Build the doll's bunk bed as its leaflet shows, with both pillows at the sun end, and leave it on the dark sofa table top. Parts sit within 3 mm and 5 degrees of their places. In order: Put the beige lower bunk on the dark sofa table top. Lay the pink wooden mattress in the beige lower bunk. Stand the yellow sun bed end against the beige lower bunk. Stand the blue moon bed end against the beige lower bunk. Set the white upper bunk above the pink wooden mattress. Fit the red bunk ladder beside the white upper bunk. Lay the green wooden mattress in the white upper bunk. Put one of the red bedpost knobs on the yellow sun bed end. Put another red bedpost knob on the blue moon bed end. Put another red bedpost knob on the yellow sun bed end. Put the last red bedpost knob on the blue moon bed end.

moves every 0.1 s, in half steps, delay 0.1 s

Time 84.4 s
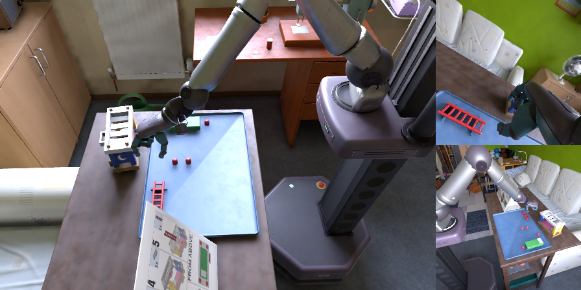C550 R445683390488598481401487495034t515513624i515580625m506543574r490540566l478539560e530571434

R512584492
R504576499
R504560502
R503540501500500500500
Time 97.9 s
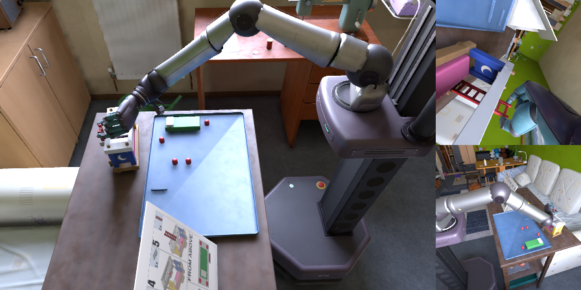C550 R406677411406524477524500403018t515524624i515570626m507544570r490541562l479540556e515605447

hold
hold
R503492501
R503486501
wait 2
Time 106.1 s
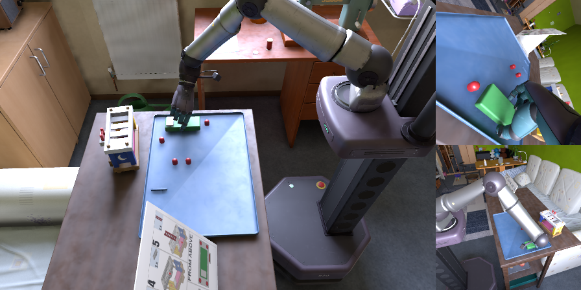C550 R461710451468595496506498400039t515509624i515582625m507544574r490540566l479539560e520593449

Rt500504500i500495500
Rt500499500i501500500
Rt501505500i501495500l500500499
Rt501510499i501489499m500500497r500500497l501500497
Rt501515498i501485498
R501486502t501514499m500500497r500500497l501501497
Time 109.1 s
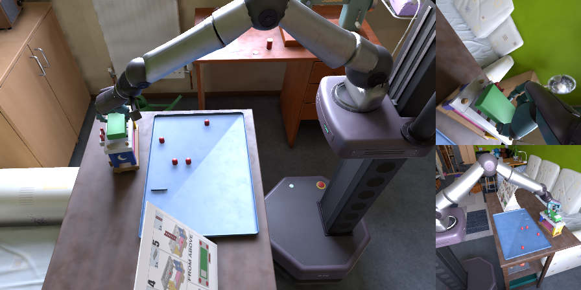C550 R414676422493595531402498481034t516512625i516578626m507545562r490542556l478541551e522582417

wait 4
R502498503
hold
hold
R502498503
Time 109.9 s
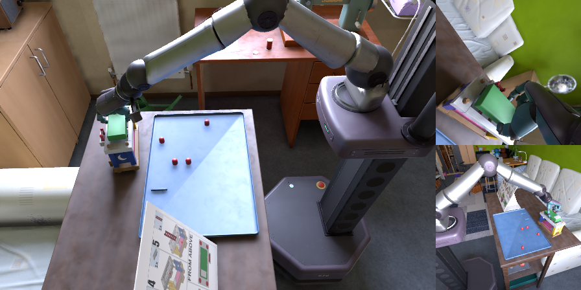C550 R414677422492595531402498481034t516512625i516578626m507545562r490542556l478541551e522583417

hold
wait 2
R501502502500502500500
R499506503
R499514503
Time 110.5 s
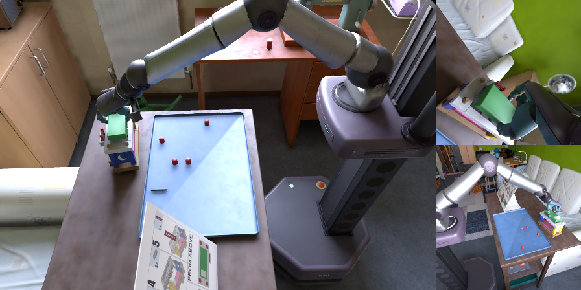C550 R414677422492595531402498482034t516512625i516578626m507545562r490542556l478541551e522583417

R499518503
R501520502
R503516501
hold
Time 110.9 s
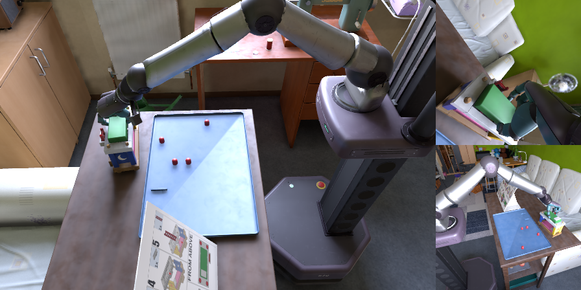C550 R414680422493595531402498482034t516512625i516578626m507545562r490542556l478541551e521585416

hold
R502500503t502516498i500485497r500501500
hold
hold
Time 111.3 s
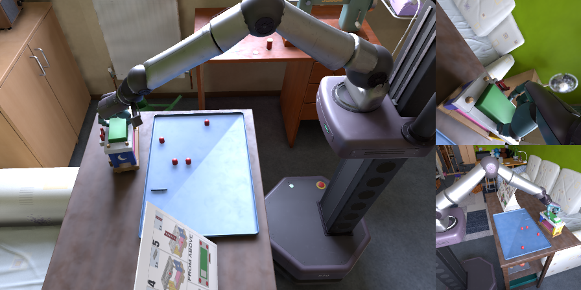C550 R414681422493595531402498482034t515512625i515578625m507545562r490542556l478541551e520585416

Rt501508499i501492499
R503498501t499500500i501500500r500499500
R503496501t500498500i501502500
R503490501t500496500i501504500
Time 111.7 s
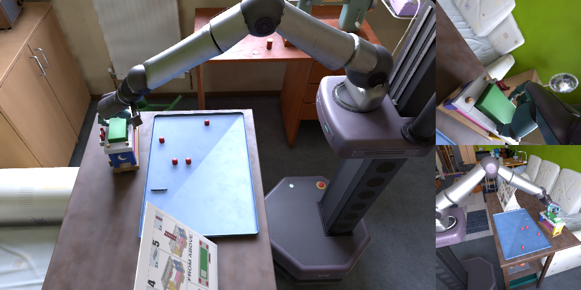C550 R414681422493595531402498482036t515511624i515579625m507545562r490542556l478541551e520586416

R501470502t500490500i500511500m500499503r500499502l500499501
R501448502t500487500i500514500m500499506r500498503l501497503
R501434502t500492500i500510500r500499506l501498505
R504434502m500500506
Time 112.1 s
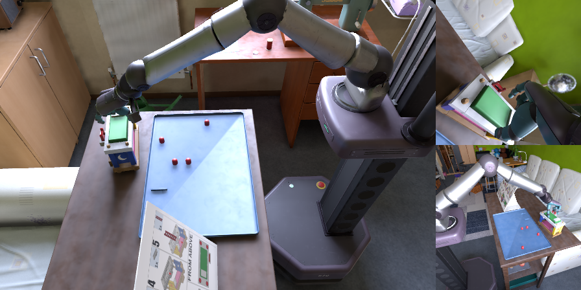C550 R414676422492595531402498482053t515500625i515592625m507544566r490540559l478539553e521584416

R503452501t500501500m499500506r500500503
Rr500500502l500501503
R501492502m500500503r500500502
Rr500500502l500500502
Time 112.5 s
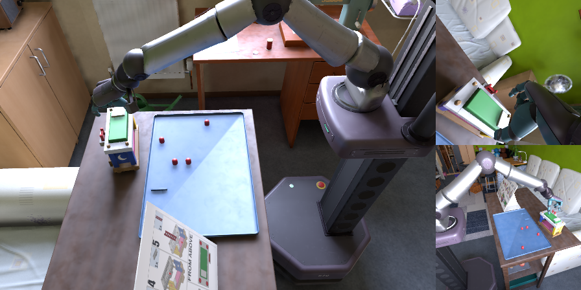C550 R414669422493595531402498482054t515500625i515594625m506544573r490540563l479539557e524579418

Rr500500502l500500501
Rr500500502l500500501
Rm500500501
Rt500497500i502504500m499500512
Rt500493499i505507500m498510532
Rt500490499i506509500m499539547
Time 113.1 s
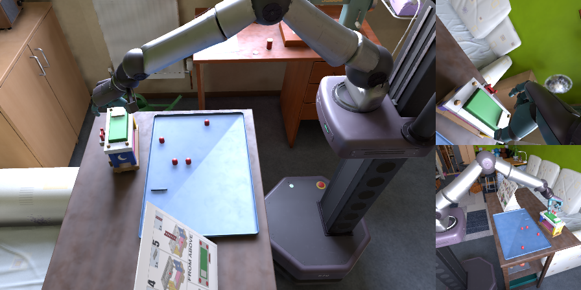C550 R414669422493595531402498482055t515499625i516595625m506543577r490540566l478540559e524580418

Rt500491499i506506500m501559537l501499500
Ri504505499m502544518
Rm501525501
Rm500511500
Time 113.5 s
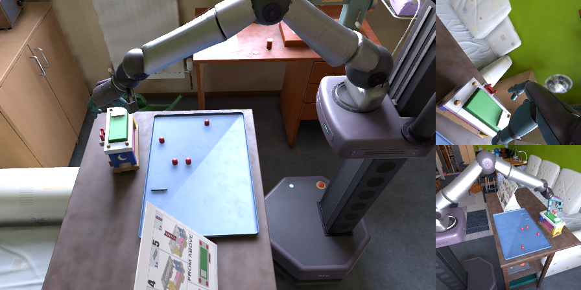C550 R414669422493595531402498482096t515489623i523604625m506595626r490540566l479539559e524580418

hold
Rm500504500
R503496501t500506501i500496501m500497500
R508482504t500516501i500488501m500488499
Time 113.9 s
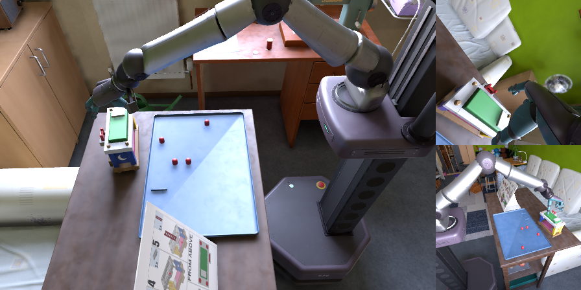C550 R414669422493595531402498482096t515488623i524606624m506606625r490540566l479539559e524580418

R518464509497500499500t500515501i500487501m500488500
R547474524493502500500t500512500i500489500m500488500
R582500539488502501500i500489500m500488500
R611536553484502498500t500504500i500501500m500498500
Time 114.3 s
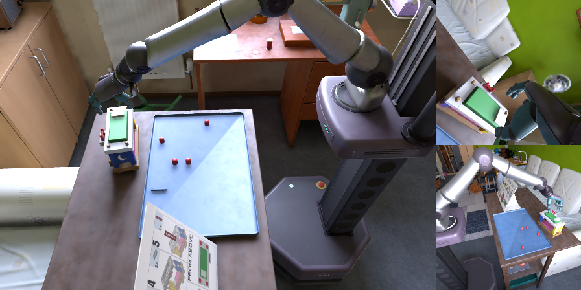C550 R418665424493595530402498482071t515505624i523590626m506592625r490540566l479539559e526576419

R621552558484502498500t500515500i500496500m500496500r500500499l500500499
R624560561483502497500t500503500i500500499m500499500r500501500l500500501
R624562559484502498500t500513499i500492500m500491499r500500498l500501499
R624562559483502497500t500497500i501500500m500499500r500500501l500500501
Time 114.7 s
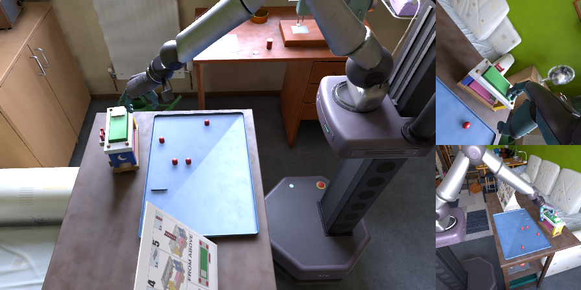C550 R438674433493598521401497484058t515514624i523586625m506586625r490540566l479539559e534566427

R624562559484500498500t500495500i500498500m500499500
R624562559482500498500r500500501
R624562559482500498500t500496500
R623564557482502498500
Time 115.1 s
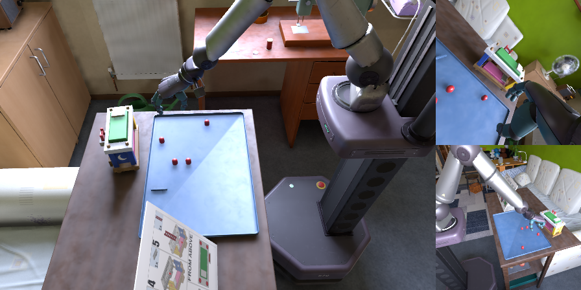C550 R458684443494599512401496484059t515511624i524584625m506584625r490540566l479539560e540563441

R622562555484502498500
R610560549486502497500
R594556543487500499500
R566550530490500500500
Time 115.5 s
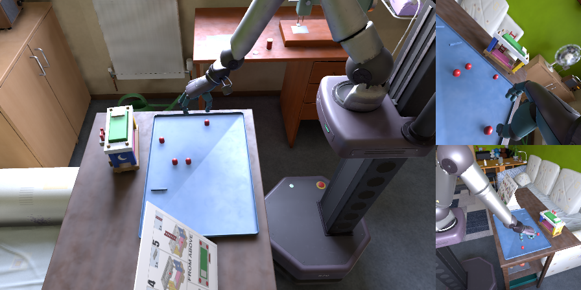C550 R478695451495600503401496486059t515510624i523584625m506584625r490540566l479539560e546565460

R541542518
R520528508
hold
hold
